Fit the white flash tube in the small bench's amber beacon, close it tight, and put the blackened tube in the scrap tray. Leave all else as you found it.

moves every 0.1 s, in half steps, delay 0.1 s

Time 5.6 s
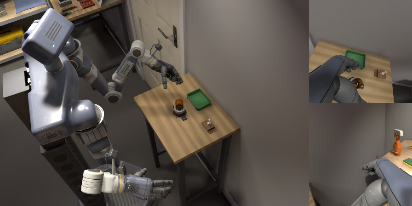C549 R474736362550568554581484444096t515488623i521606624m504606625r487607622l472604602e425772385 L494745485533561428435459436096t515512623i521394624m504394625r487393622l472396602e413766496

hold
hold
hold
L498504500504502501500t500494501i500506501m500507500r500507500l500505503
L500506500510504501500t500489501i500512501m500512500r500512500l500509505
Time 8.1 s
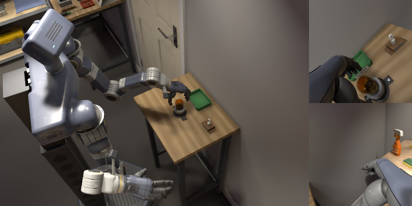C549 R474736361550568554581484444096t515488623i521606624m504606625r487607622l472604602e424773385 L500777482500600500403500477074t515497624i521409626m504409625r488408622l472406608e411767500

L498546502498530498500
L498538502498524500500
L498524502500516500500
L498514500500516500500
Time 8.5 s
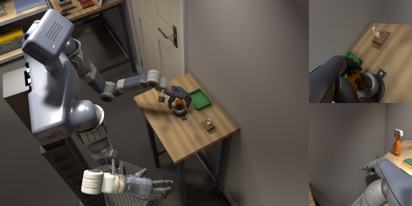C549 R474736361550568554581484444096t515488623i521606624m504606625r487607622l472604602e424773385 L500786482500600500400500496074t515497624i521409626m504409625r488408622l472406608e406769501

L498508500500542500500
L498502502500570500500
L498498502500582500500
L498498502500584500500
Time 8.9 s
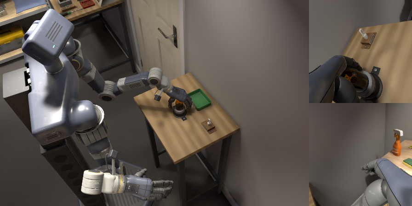C549 R474736361550568554581484444096t515488623i521606624m504606625r487607622l472604602e424773385 L500788482500600500404500528074t515497624i521409626m504409625r488408622l472406608e406768503

L498498502498584500500
L498498502498582500500
L498498500498574500500
L498498500500560498500
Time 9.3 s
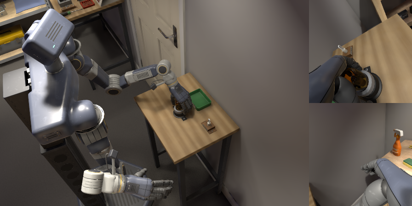C549 R474736361550568554581484444096t515488623i521606624m504606625r487607622l472604602e424773385 L500788482499600500438500579074t515497624i521409626m504409625r488408622l472406608e415763510

L496498499500544498500
L496498499500530500500
L498498500500514500500
L498498502500504500500
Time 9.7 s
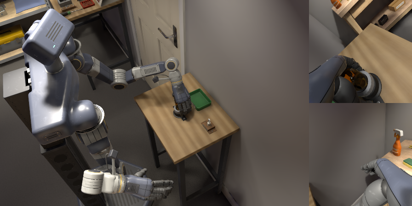C549 R474736361550568554581484444096t515488623i521606624m504606625r487607622l472604602e424773385 L500788482500600500470500595074t515497624i521409626m504409625r488408622l472406608e422758513

hold
hold
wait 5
L496498499t500490500i500507500m500508500r500508500l500507502
L496496497t500486500i500511500m500512500r500512500l500510502
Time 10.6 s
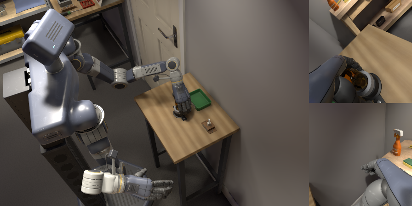C549 R474736361550568554581484444096t515488623i521606624m504606625r487607622l472604602e424773385 L500788482500600500472500596073t515497624i521409626m504409625r488408622l472407608e423757513

L499496496t500487500i500511500m500512500r500512500l500513501
Lt500489500i500511500m500512500r500512500l500511500
Lt500494500i500502500m500501500r500503500l500503500
Lt501477496i500509499m500504498l500499500
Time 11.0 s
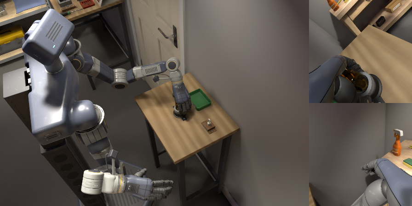C549 R474736361550568554581484444096t515488623i521606624m504606625r487607622l472604602e424773385 L500787481500600500472500596052t515487624i521419626m504420626r488424622l472422609e423757513

Lt503462489i499517497m500508497
L498498500t503459487i499520496m500511497
L498498498498490500500t504459486i499525495m501515497r500501500l500501500
L498496498500480500500r500503500l500503500
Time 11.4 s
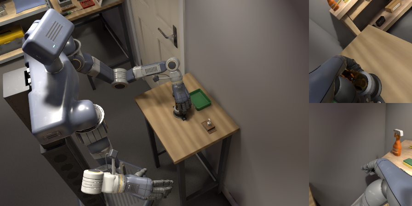C549 R474736362550568553581484444096t515488623i521606624m504606625r487607622l472604602e424773385 L499787482500600500471500596050t515483624i521418626m503419625r488422622l472420609e422758513

L498496498500470500500
L498498498500460500500
L498498498500448498500e463526492
L498498498500436498500
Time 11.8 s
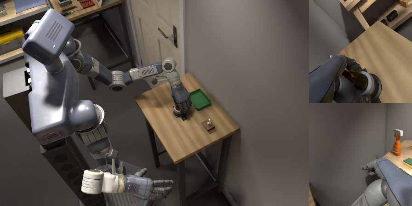C549 R474736361550568553581484444096t515488623i521606624m504606625r487607622l472604602e424773385 L499787482499600500452500588050t515483624i522418626m504419625r488425622l472423609e418761511

L500498498500418500500
L500498498500402500500
L500498498500394498500
L500498500500394498500
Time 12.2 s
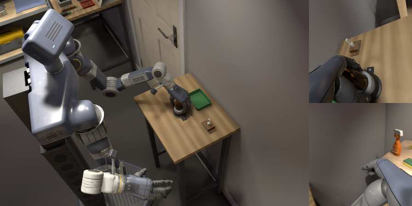C549 R474736361550568553581484444096t515488623i521606624m504606625r487607622l472604602e425773384 L499787481499600500407499537050t515483624i522418626m504419626r488425622l472423609e406768504

L500498500500394500500
L502498502500392500500
L502498502502392498500
L499498504502394498500
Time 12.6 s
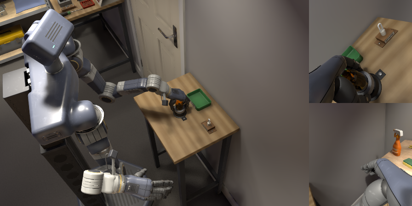C549 R474736361550568553581484444096t515488623i521606624m504606625r487607622l472604602e425773384 L499787481500600499409499460050t515483624i522418626m504419626r488425622l472423609e410768497

L499498504502394500500
L499498506500392500500
L499498506500392500500
L497498506502396500500
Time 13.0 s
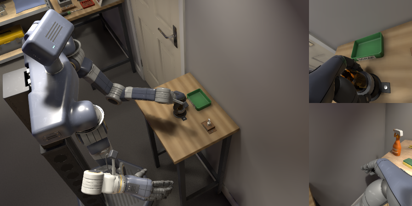C549 R474736361550568554581484444096t515488623i521606624m504606625r487607622l472604602e425773385 L500787481500600499456499410050t516483624i522418626m504419626r488425622l472423609e421762490

L497496506502412500500e555446446
L497496508500428500500e535452432
L495496507500436500500e528452425
L493498503502452502500e523456445
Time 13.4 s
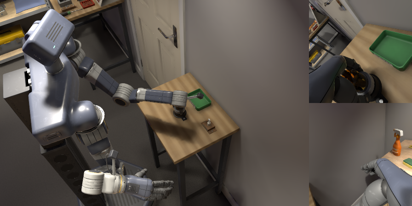C549 R474736361550568554581484444096t515488623i521606624m504606625r487607622l472604602e424773385 L500787481501600499520499402050t515484624i522419626m504420626r488425622l472423609e432751477

L493498503502478502500
hold
L493498503500498500500
hold
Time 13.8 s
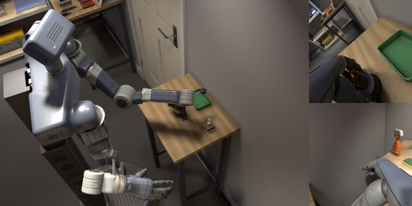C549 R474736361550568554581484444096t515488623i521606624m504606625r487607622l472604602e425773385 L500787481500600500540500408050t516484624i522419626m504420626r488425622l472423609e435746471

R496498501
L496498501500500500500
hold
hold
hold
L498498502500500500500
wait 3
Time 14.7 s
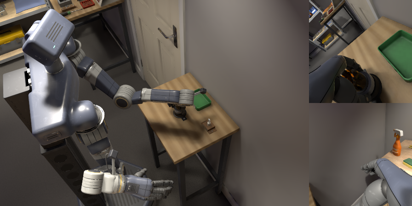C549 R474736361550568554581484444096t515488623i521606624m504606625r487607622l472604602e425773384 L500787481501600500541500409050t516484624i522419626m504419626r488425622l472423609e435746470

L495498503t502470492i498517497m501510497
L493498503500500502500t501491499i499505500m500503500
L493498503t500501500i500499500m500499500r500499500l500499500
L493498503500506502500t500502500i500498500m500498500r500497500l500497500
L495498503500546500500t500502500i500497500m500496500r500496500l500496500
L498500502500588500500t499503500i500496500m500495500r500494500l500494500
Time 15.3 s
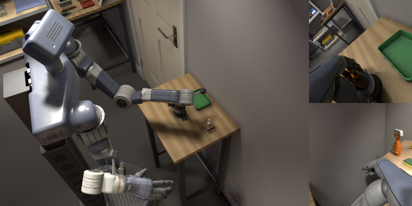C549 R474736361550568554581484444096t515488623i521606624m504606625r487607622l472604602e425773384 L500787481500600499535500406055t517488624i522417626m504418626r488423622l472421610e432750472

L496500501500608500500t498510500i500492500m500492500r500489500l500490500
L496498501500610500500i500496500m500497500r500491500
L496498499500610500500t499504500i499500500
L498500500500610500500t500499500
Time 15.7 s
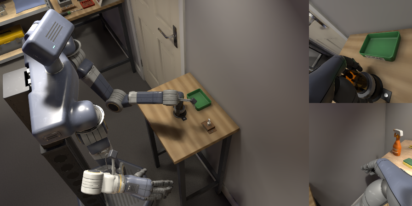C549 R474736361550568554581484444096t515488623i521606624m504606625r487607622l472604602e425773384 L500787481500600500467499406070t515495625i522410626m504411626r487413622l472411609e420761479

L498500500500610498500
L498498502500612498500t500498500
L498498502500612500500
L498498502498610500500
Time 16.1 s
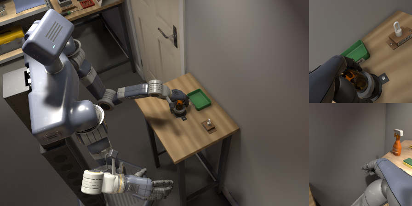C549 R474736361550568554581484444096t515488623i521606624m504606625r487607622l472604602e425773384 L500787481500600500408500462068t515495624i521412626m504412626r487412622l472410609e406769488

L500500502498610500500
L500500502498610500500
L500498502498610500500
L498498502498610500500
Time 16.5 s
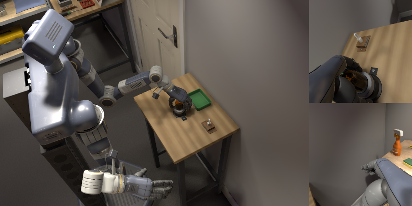C549 R474736361550568554581484444096t515488623i521606624m504606625r487607622l472604602e425773384 L500787481500600500414500551067t515494624i521412626m504412626r487412622l472410609e411767496

L498498502500612500500
L498496502500612500500
L498496502498610500500
L497498504498608500500
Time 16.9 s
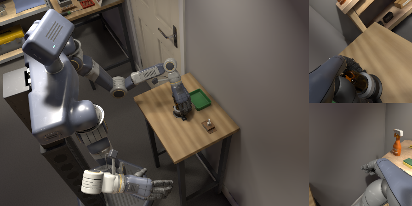C549 R474736361550568553581484444096t515488623i521606624m504606625r487607622l472604602e425773384 L500787481500600500471500596067t515494624i521412626m504412626r487412622l472410609e424760502

L498498502500596500500
L498496500500578500500
L498498502500556500500
L498498502500538500500
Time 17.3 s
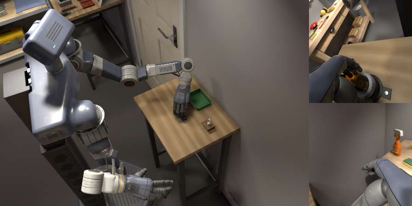C549 R474736361550568553581484444096t515488623i521606624m504606625r487607622l472604602e425773384 L500787481500600500541500591067t515494624i521412626m504412626r487412622l472410609e439744504

L496498501500520500500
hold
hold
L498500502
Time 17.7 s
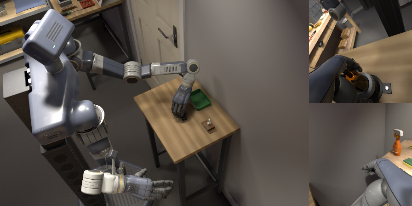C549 R474736361550568554581484444096t515488623i521606624m504606625r487607622l472604602e425773384 L500787481500600500557500582067t515494624i521412626m504412626r487412622l472410609e443739503

Lt500496500i500502500m500504500r500504500l500504500
Lt500488500i500510500m500512500r500512500l500512500
L498500500i500510500m500512500r500512500l500511500
Lt500491500i500510500m500506500r500505500l500504500
L496498499500492500500t500495499i500503499m500502499r500503500l500502500
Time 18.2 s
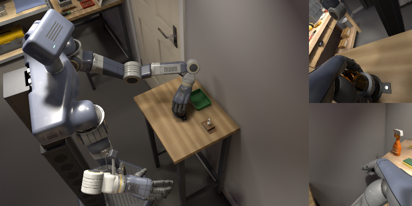C549 R474736361550568554581484444096t515488623i521606624m504606625r487607622l472604602e425773384 L500787481500600500557500582053t515488625i521420626m504421626r487423622l472422609e443739503

L498500500500454498500t501478496i500510498m500506498r500502500
L498500502500412498500t503462490i499518496m500511497
L498498502500392500500t504457487i499521496m500512497
L496498499500390500500t504457486i499524495m500515496r500502500l500502500
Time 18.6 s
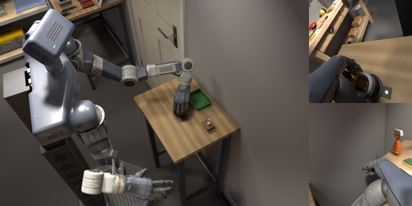C549 R474736361550568554581484444096t515488623i521606624m504606625r487607622l472604602e425773384 L500787481500600500526500597051t515486624i521421625m504421625r488425622l472423609e436748505

L496498499500390500500r500503500l500503500e415570471
L496498499500390500500t505458487
L498498500500390500500t504461488i499523495
L498498500500390500500t504465490i499521496m501514497
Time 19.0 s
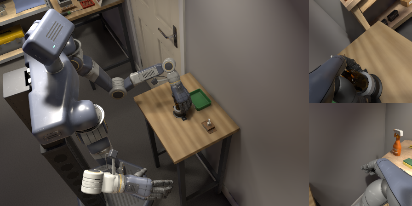C549 R474736361550568553581484444096t515488623i521606624m504606625r487607622l472604602e425773384 L500787481500600500446500584050t514485624i521420625m503421625r488428622l472426609e418763499

L498500500500390500500t504469492i499519497m501513497
L498500500500390500500t503472494i499517498m501512498
L498498500502390500500t503474495
L498500500502388500500t502475495m501511498
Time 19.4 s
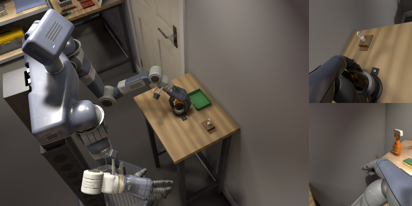C549 R474736361550568554581484444096t515488623i521606624m504606625r487607622l472604602e424773385 L500787481500600499400500507050t515485624i521419626m503420626r488428622l472426609e405770492

L498500500502388500500i500517497
L498500500502390500500t502473494
L498498500500390500500t502469493i499519497m501513497
L498498502500388500500t502466491i499521496
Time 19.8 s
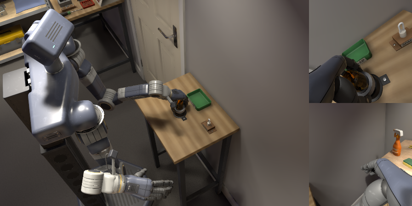C549 R474736361550568554581484444096t515488623i521606624m504606625r487607622l472604602e424773385 L500787481500600500428500431050t516486624i522420625m504421626r488428622l472426609e413766484

L498498502500388500500t503464491m500514497
L498498502500390500500
L498498502500390500500
L498498502500398500500t502466491m501513497
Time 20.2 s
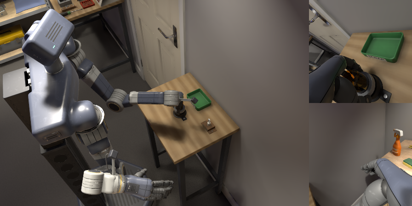C549 R474736361550568554581484444096t515488623i521606624m504606625r487607622l472604602e424773385 L500787481500600500503500400050t515486624i522420625m504421626r488428622l472426609e429753473

L498498502500436500500t502468492i499519497
Lt502469493m501512497
Lt503470493i499518497
Lt503471493
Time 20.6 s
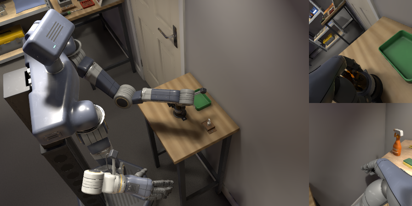C549 R474736361550568554581484444096t515488623i521606624m504606625r487607622l472604602e424773385 L500787481500600500541500409050t515486624i522420626m504421626r488428622l472426609e435746471

Lt502478496i499513498m500509498
Lt500492500i500504500m500503500
Lt500501500i500499500m500499500r500499500l500499500
Lt500502500i500498500m500498500r500497500l500497500
L496500501500508500500t500502500i500497500m500497500r500496500l500496500
L498500502500546500500t499503500i500496500m500496500r500495500l500495500e467538503
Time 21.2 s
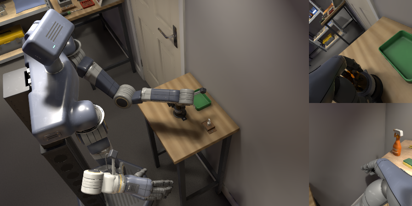C549 R474736361550568554581484444096t515488623i521606624m504606625r487607622l472604602e424773385 L500787481500600500541500409055t515489625i522418626m504420626r488427622l472425609e435746471

L498500502498586500500t499508500i500493500m500493500r500487500l500487500
L496498501500606500500t500506500i500496500r500488500
L496498499500610500500t500503500l501493499
L496500499500612500500t500499500i499500500m500500499
